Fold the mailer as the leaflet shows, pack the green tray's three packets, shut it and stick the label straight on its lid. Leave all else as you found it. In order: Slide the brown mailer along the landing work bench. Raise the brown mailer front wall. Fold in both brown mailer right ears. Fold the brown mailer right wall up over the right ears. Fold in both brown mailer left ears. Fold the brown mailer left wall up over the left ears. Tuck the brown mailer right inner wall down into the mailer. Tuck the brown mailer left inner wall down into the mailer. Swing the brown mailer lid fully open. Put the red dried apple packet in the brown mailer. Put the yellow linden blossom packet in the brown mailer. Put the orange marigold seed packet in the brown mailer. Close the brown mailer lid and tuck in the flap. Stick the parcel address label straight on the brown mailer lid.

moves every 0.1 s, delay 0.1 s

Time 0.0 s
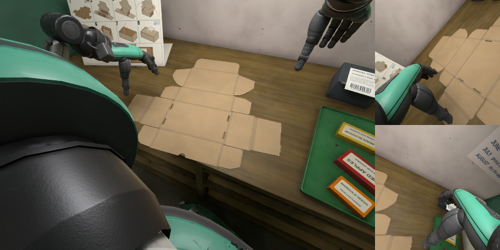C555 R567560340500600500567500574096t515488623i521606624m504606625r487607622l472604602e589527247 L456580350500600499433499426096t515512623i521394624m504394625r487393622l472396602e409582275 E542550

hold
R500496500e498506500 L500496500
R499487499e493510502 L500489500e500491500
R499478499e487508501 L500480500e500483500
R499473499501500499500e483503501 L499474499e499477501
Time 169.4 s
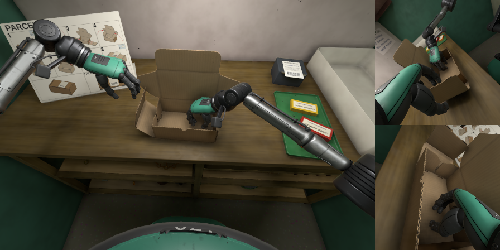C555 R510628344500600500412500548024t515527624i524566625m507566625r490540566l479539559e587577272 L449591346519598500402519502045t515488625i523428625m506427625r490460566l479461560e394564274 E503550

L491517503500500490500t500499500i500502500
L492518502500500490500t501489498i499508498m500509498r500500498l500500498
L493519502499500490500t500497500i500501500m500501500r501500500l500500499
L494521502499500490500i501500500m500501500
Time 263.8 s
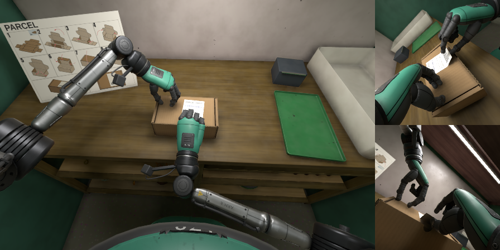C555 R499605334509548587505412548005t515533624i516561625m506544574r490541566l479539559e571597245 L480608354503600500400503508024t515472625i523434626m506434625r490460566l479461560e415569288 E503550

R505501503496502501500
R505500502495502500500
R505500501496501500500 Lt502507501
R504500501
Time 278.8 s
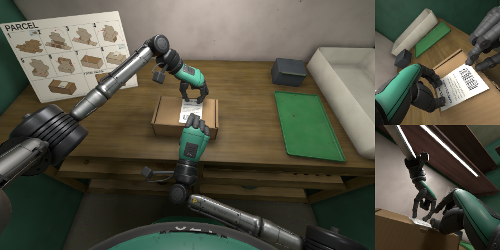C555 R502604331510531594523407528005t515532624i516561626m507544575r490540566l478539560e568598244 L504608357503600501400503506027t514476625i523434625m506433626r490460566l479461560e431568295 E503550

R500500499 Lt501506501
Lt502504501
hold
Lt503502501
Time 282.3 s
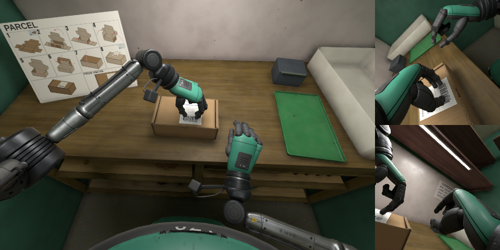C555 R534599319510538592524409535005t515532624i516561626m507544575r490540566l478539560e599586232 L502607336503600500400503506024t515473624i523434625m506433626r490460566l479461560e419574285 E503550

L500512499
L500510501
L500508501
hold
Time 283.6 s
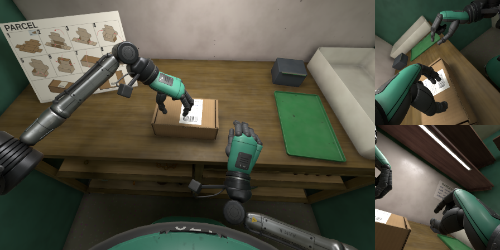C555 R534599319510538592524409535005t515532624i516561626m507544575r490540566l478539560e599586232 L489602338503600500400503506051t515487625i523421626m506420625r490460566l479461560e410572282 E503550

L450484509
L450484509
L451484508
L459486506
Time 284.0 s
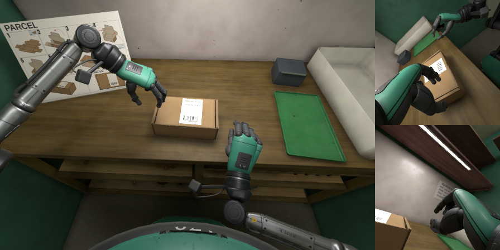C555 R534599319510538592524409535005t515532624i516561626m507544575r490540566l478539560e599586232 L466594342504600500400504506050t515486625i523421626m506421625r490460566l479461560e400567278 E503550

L469489505e487488496
L483495503
L494498501
hold
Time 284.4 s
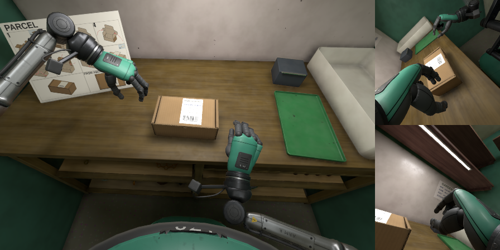C555 R534599319510538592524409535005t515532624i516561626m507544575r490540566l478539560e599586232 L455591344504600500400504506050t515486625i523421626m506421625r490460566l479461560e395562276 E503550

hold
R502496498t500495500i499505500
R504492497t500489500i499511500
R507487495t500484500i500515500
R509484494t500486500i500513500
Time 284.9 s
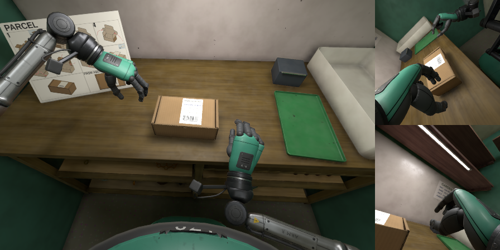C555 R534598318510538592524409535012t515528624i515566626m507544575r490540566l478539560e600585231 L455591343503600500400503506050t515486625i523421626m506421625r490460566l479461560e395562276 E503550

R510483493
R509483493
R507486495
R505489496
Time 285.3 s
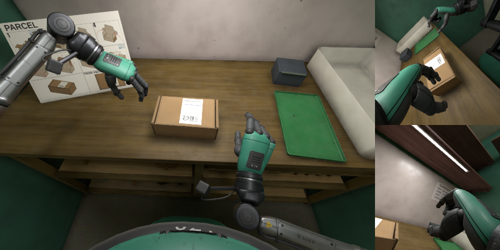C555 R538591316510538592524409535031t515515624i515578626m507544575r490540566l478539560e604581230 L455591343503600500400503506050t515486625i523421625m506421625r490460566l479461560e395562276 E503550

R503494498
hold
hold
hold
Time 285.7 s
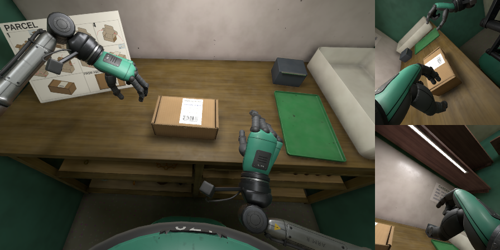C555 R539588315510538592524409535032t515514624i515579626m507544575r490540566l478539560e606580229 L455591343503600500400503506050t515486625i523421625m506421625r490460566l479461560e395562276 E503550

hold
hold
R500499499
hold
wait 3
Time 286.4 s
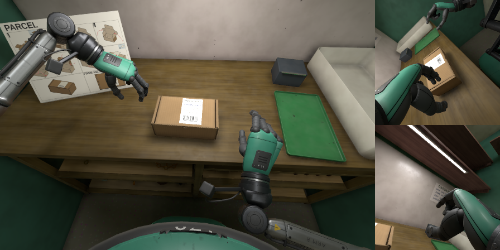C555 R539588315510538592524409535032t515514624i515579626m507544575r490540566l478539560e606580229 L455591343503600500400503506050t515486625i523421626m506421625r490460566l479461560e395562276 E503550

hold
hold
hold
hold
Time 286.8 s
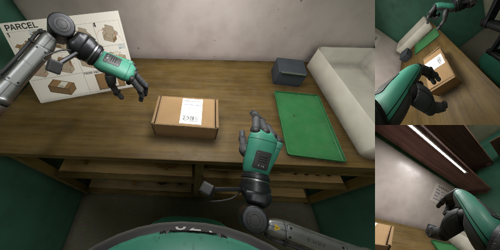C555 R539588315510538592524409535032t515514624i515579626m507544575r490540566l478539560e606580229 L455591343503600500400503506050t515486625i523421626m506421625r490460566l479461560e395562276 E503550

hold
hold
hold
hold
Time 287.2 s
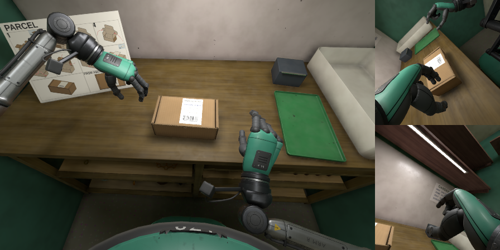C555 R539588315510538592524409535032t515514624i515579626m507544575r490540566l478539560e606580229 L455591343503600500400503506050t515486625i523421626m506421625r490460566l479461560e395562276 E503550

done
